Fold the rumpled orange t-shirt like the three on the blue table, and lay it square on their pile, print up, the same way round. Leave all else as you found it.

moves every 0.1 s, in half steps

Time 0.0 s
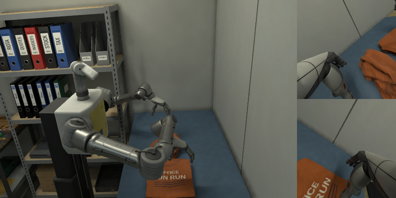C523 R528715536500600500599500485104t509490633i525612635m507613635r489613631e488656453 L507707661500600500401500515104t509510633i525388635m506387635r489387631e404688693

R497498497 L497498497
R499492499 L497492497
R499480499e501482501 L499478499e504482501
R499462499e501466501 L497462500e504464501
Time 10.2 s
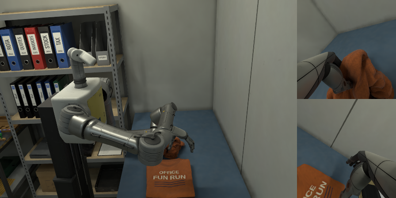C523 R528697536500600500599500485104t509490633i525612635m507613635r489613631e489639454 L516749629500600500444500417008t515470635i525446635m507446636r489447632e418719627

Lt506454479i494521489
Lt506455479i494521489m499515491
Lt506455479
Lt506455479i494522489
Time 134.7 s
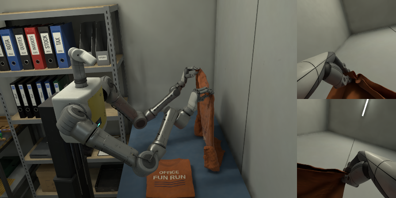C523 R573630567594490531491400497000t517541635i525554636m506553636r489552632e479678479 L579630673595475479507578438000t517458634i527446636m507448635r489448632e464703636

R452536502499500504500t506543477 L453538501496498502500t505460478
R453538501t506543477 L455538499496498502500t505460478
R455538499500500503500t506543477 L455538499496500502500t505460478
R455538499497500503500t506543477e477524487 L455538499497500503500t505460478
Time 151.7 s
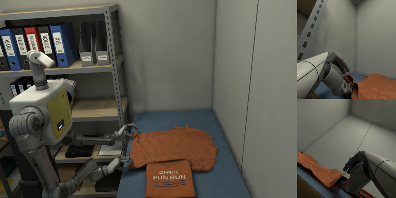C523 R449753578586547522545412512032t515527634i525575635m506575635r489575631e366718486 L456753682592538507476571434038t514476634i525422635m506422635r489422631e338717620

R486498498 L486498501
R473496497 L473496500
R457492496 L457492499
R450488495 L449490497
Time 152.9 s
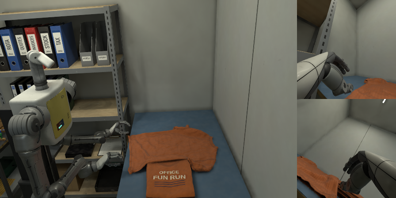C523 R434742575585547522545412512032t515527634i525575635m506575635r489575631e355719478 L440742676592538507476571434038t514476634i525423635m506422635r489422631e321712613

R494460495 L490460472e472488483
R496470496 L495468479e478490491
R499482499 L498482487
hold
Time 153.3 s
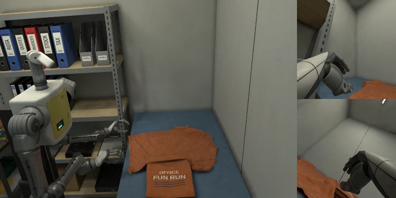C523 R433737575585547522545412512032t515527634i525575635m506575635r489575631e353719476 L439736672592538508476571434038t514476634i525423635m506422635r489422631e317710610

L499498499
R499500499
hold
L507496498500502500500
L526490492499510501500
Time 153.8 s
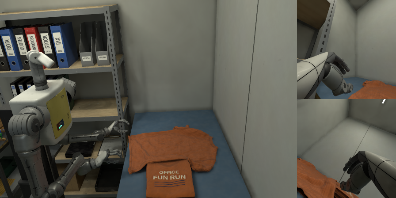C523 R433737575586547522545412512032t515527634i525575635m506575635r489575631e353719476 L439736672592537507476571434038t514476634i525423635m506422635r489422631e317710610

L553480483496520504500
L581470473496528510500
L601460462495536514500
L612452450498542520500
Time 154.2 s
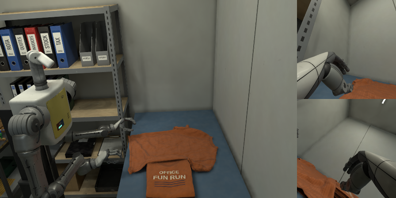C523 R433737575586547522545412512032t515527634i525575635m506575635r489575631e353719476 L455731666590543489460567438038t514476634i525423635m506422635r489422631e323712621

L615442442501546525500
L609436437504546531500e575496617
L597432437510542536500e586486626
L581430444516536542500e594474628
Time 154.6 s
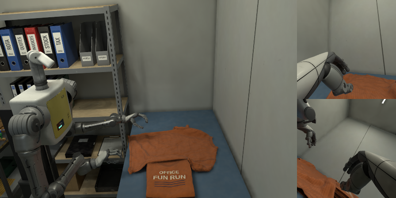C523 R433737575586547522545412512032t515527634i525575635m506575635r489575631e353719476 L474722655574558467434559454038t514476634i525423635m506422635r489422631e338712643

L564428456523528543500e601460627
L547424469529518542500e602446622
L531424487533508541500e599436611
L517422505534498537500e596428600
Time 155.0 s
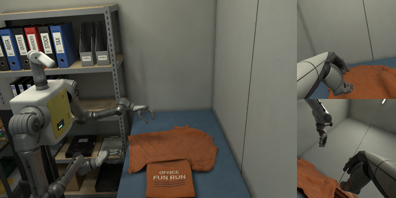C523 R433737575586547522545412512032t515527634i525575635m506575635r489575631e353719476 L487707647544585471411539477038t514476634i525423635m506422635r489422631e359702667

L505424518535492529500e585424588
L498426526534488525500e573426574
L491430527531484520500e562430559
L489438527526484513500e550438546
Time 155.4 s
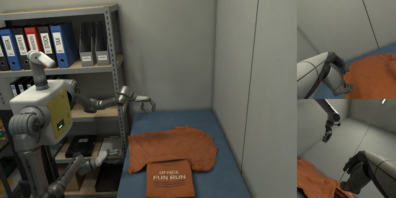C523 R433737575586547522545412512032t515527634i525575635m506575635r489575631e353719476 L487693653529596495407527477038t514476634i525423635m506422635r489422631e374687682

L490450523522486509500e534452534
L492464515514490505500e524466521
L495482506e513482509
hold
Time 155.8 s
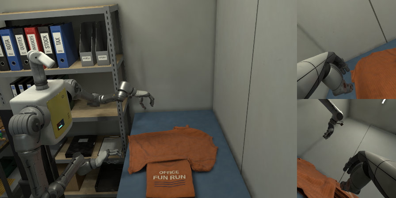C523 R433737575586547522545412512032t515527634i525575635m506575635r489575631e353719476 L485686657525596507408526472038t514476634i525423635m506422635r489422631e379680687

hold
hold
R499496499
R502490504503496497500
R508480512508488494500e514498496
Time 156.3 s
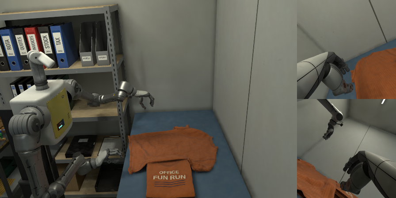C523 R434735576586546524544411512032t515527634i525575635m506575635r489575631e354719476 L485686657525597507407526473038t514476634i525423635m506422635r489422631e379680687

R515466522512480489500e521498495
R519452530515472487500e528496493
R518440540518462484500e536494490
R514432547518452484500e543492488
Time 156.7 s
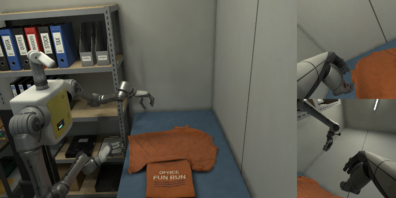C523 R437727583583536543535407510032t515527634i525575635m506575635r489575631e359718474 L485686657525597507407526473038t514476634i525423635m506422635r489422631e379680687

R508430551515444484500e552490485
R501432552509438487500e557486482
R497440548501432493500e564482480
R492452541491430498500e570478480
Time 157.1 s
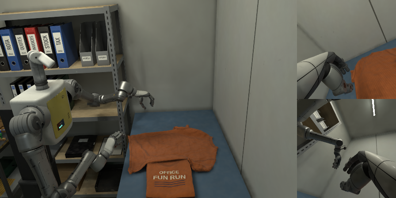C523 R437712596555526579520404518032t515527634i525575635m506575635r489575631e369715471 L485686657525597507407526473038t514476634i525423635m506422635r489422631e379680687

R492468530478432504500e575474479
R495486517465440512500e578470479
R508498500454450518500e581466479
R525508482444464523500e583460480
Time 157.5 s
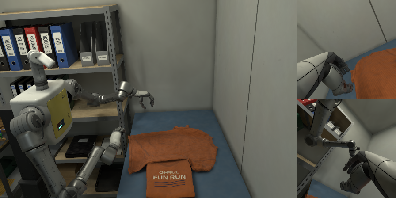C523 R436711599518552584515415550032t515527634i525575635m506575635r489575631e384710467 L485686657525597507407526473038t514476634i525423635m506422635r489422631e379680687

R546516461436482526500e583456480
R566512441435502527500e576454482
R583502426436520529500e570454485
R595490413440538524500e567454488
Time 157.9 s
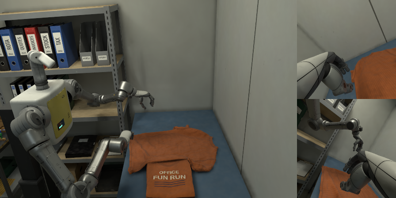C523 R451714586506585552532449580032t515527634i525575635m506575635r489575631e399701463 L485686657525597507407526473038t514476634i525423635m506422635r489422631e379680687

R601474406447552520500e563454490
R604456400457562515500e558454493
R597442399465568509500e554454494
R587434401475570504500e548456495
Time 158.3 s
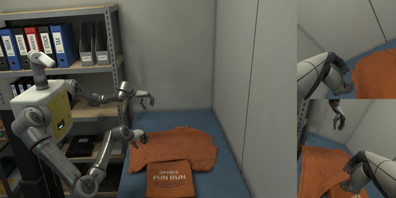C523 R472706564513597521570476568032t515527634i525575635m506575635r489575631e411692460 L485686657525597507407526473038t514476634i525423635m506422635r489422631e379680687

R576428407484570499500e542458498
R562428416490564496500e537462498
R547432427495556493500e530468500
R535442440498546493500e524474500
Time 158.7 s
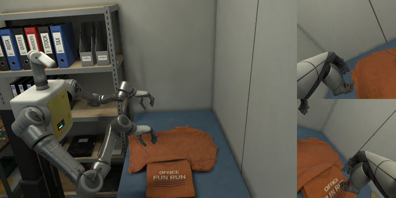C523 R485692547521597509592477533032t515527634i525575635m506575635r489575631e418684459 L485686657525597507407526473038t514476634i525423635m506422635r489422631e379680687

R525454455500536494500e520480502
R514468470500524494500e514486502
R503486484
hold
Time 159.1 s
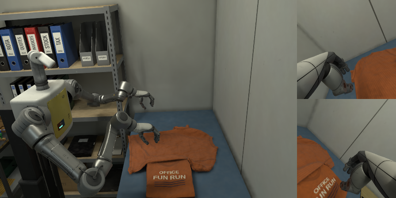C523 R488686542525597505595474519032t515527634i525575635m506575635r489575631e420681459 L485686657525597507407526473038t514476634i525423635m506422635r489422631e379680687

hold
R497498500500500500500
hold
B501500500
B505501500
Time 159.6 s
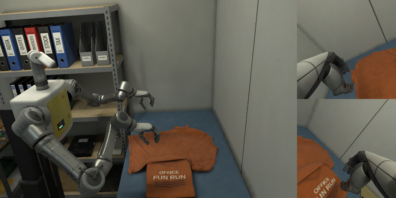C523 R488686542525597505595474519032t515527634i525575635m506575635r489575631e421681459 L485686657525597507407526473038t514476634i525423635m506422635r489422631e379680687

B507502501
B506502501
hold
B501500500
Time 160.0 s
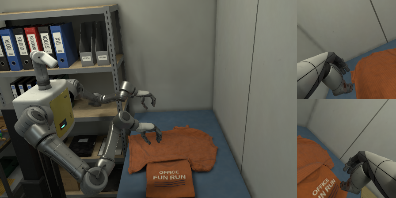C523 R491687543525597505595474520032t515527634i525575635m506575635r489575631e423681460 L488687658525597507407526472038t514476634i525423635m506422635r489422631e381680688

B502500500
B503500500
B504501500
B505501500
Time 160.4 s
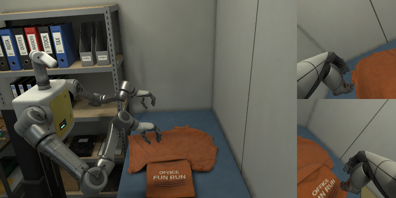C523 R491686542525597505595474519032t515527634i525575635m506575635r489575631e424681460 L488686657525597507408526472038t514476634i525423635m506422635r489422631e382680688

B506502501
B507502501
B507502501
B508502500
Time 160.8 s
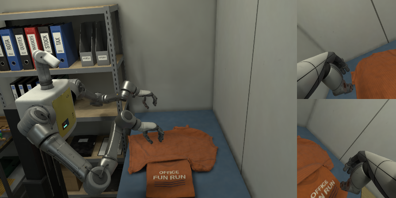C523 R494686543525597505595474520032t515527634i525575635m506575635r489575631e427681460 L491686658525597507408526472038t514476634i525423635m506422635r489422631e384680688

B509502501
B510502501
L499498499 B510502501
B510502501
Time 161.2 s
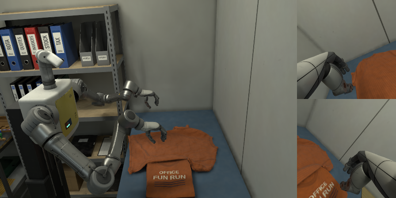C523 R498686544525597505595474520032t515527634i525575635m506575635r489575631e431681461 L495686659525597507408526472038t514476634i525423635m506422635r489422631e388680689

B510502501
B511503501
B511503501
B511503501
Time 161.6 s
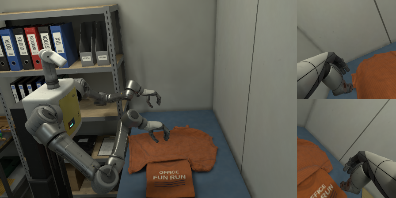C523 R503686545525597506594474520032t515527634i525575635m506575635r489575631e436681462 L499686660525597507408526472038t514476634i525423635m506422635r489422631e392680690

B511502501
B511503501
B511503501
B511503500
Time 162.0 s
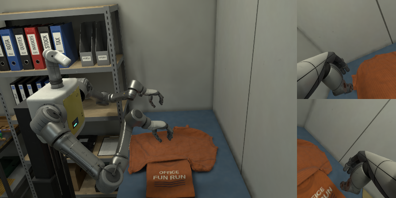C523 R507686546525597506594474520032t515527634i525575635m506575635r489575631e441681463 L502686661525597507408526472038t514476634i525423635m506422635r489422631e396680690

B510502501
B510502501
B509502501
B509502500
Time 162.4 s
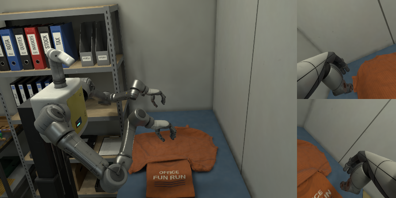C523 R512686547525597506594474521032t515527634i525575635m506575635r489575631e445681463 L507686662525597508408526471038t514476634i525423635m506422635r489422631e400680691

B508502501
B508502501
B507502501
B506501500
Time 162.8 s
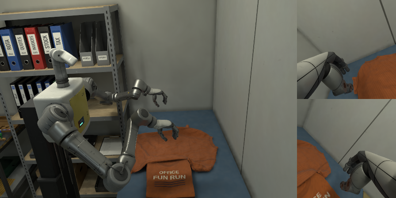C523 R515686548525597506594474521032t515527634i525575635m506575635r489575631e449681464 L510686663525597508408526471038t514476634i525423635m506422635r489422631e403680692

B505501500
B504501500
B503501500
B502500500
